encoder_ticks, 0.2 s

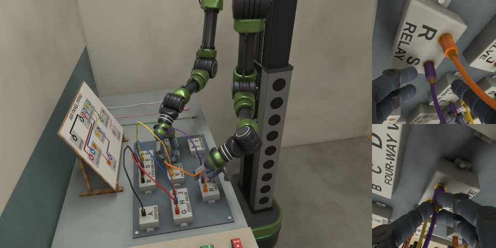R joints -52 11 82 -7 -34 -140, 418 277 82, -1 50 -87, -89 -39 -22, 3, tips 0 -9 146, 12 12 147, -12 10 146. L joints 71 -20 113 57 -79 132, 304 402 81, 34 -37 -86, 92 33 22, 40, tips 0 29 146, 12 -28 146, -12 -28 146. Torso joints 724. Base. Camera 491 1173 822, -14 -83 -54, -98 21 -6
1451,2171,2975,1971,1660,452,3,0,-9,146,12,12,147,-12,10,146,2857,1823,3328,2702,1146,3546,40,0,29,146,12,-28,146,-12,-28,146,724,0,0,2048

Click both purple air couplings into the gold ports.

1457,2172,2965,1978,1671,443,0,0,-9,145,12,12,146,-12,5,146,2857,1823,3328,2702,1146,3546,41,0,29,146,12,-28,146,-12,-28,147,724,0,0,2048
